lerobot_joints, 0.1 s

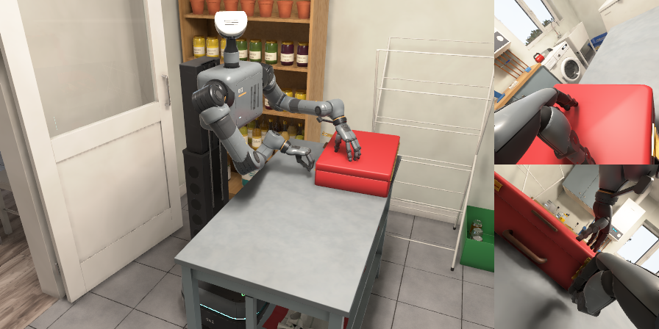R joints 30 -5 -101 81 -33 -90 102, 322 226 847, 43 8 -90, 88 17 44, 0, tips 15 41 120, 23 47 123, 6 49 124, -13 51 121. L joints -10 49 -7 128 48 -64 0, 469 271 928, 1 -1 -100, -86 51 -1, 96, tips 15 8 123, 29 -104 124, 6 -109 122, -18 -105 121. Torso joints 723. Base. Camera 975 -1478 1748, -45 78 -44, 87 50 -2
{"right_j1.pos": 30.3, "right_j2.pos": -4.6, "right_j3.pos": -101.2, "right_j4.pos": 81.1, "right_j5.pos": -33.2, "right_j6.pos": -89.8, "right_j7.pos": 102.0, "right_grip.pos": 0, "right_thumb_x.pos": 14.6, "right_thumb_y.pos": 41.2, "right_thumb_z.pos": 119.9, "right_index_x.pos": 23.5, "right_index_y.pos": 47.2, "right_index_z.pos": 123.5, "right_middle_x.pos": 5.6, "right_middle_y.pos": 48.8, "right_middle_z.pos": 123.7, "right_ring_x.pos": -13.0, "right_ring_y.pos": 51.4, "right_ring_z.pos": 121.0, "left_j1.pos": -9.8, "left_j2.pos": 49.3, "left_j3.pos": -7.4, "left_j4.pos": 128.3, "left_j5.pos": 47.7, "left_j6.pos": -63.5, "left_j7.pos": -0.1, "left_grip.pos": 100, "left_thumb_x.pos": 14.7, "left_thumb_y.pos": 7.7, "left_thumb_z.pos": 123.3, "left_index_x.pos": 28.8, "left_index_y.pos": -103.8, "left_index_z.pos": 124.2, "left_middle_x.pos": 5.6, "left_middle_y.pos": -108.7, "left_middle_z.pos": 122.4, "left_ring_x.pos": -17.8, "left_ring_y.pos": -105.0, "left_ring_z.pos": 121.5, "t1.pos": 723.0, "forward.pos": 0.0, "left.pos": 0.0, "turn_left.pos": 0.0}

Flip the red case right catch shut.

{"right_j1.pos": 29.0, "right_j2.pos": -5.6, "right_j3.pos": -99.9, "right_j4.pos": 81.9, "right_j5.pos": -30.8, "right_j6.pos": -91.0, "right_j7.pos": 99.8, "right_grip.pos": 0, "right_thumb_x.pos": 16.1, "right_thumb_y.pos": 45.0, "right_thumb_z.pos": 117.9, "right_index_x.pos": 23.5, "right_index_y.pos": 43.7, "right_index_z.pos": 121.5, "right_middle_x.pos": 5.6, "right_middle_y.pos": 47.8, "right_middle_z.pos": 122.7, "right_ring_x.pos": -12.6, "right_ring_y.pos": 51.8, "right_ring_z.pos": 121.1, "left_j1.pos": -10.3, "left_j2.pos": 48.9, "left_j3.pos": -8.5, "left_j4.pos": 126.5, "left_j5.pos": 48.3, "left_j6.pos": -62.8, "left_j7.pos": -1.4, "left_grip.pos": 100, "left_thumb_x.pos": 16.8, "left_thumb_y.pos": 10.4, "left_thumb_z.pos": 122.7, "left_index_x.pos": 28.7, "left_index_y.pos": -104.2, "left_index_z.pos": 124.4, "left_middle_x.pos": 5.6, "left_middle_y.pos": -104.2, "left_middle_z.pos": 124.9, "left_ring_x.pos": -17.5, "left_ring_y.pos": -104.7, "left_ring_z.pos": 121.5, "t1.pos": 721.9, "forward.pos": 0.0, "left.pos": 0.0, "turn_left.pos": 0.0}
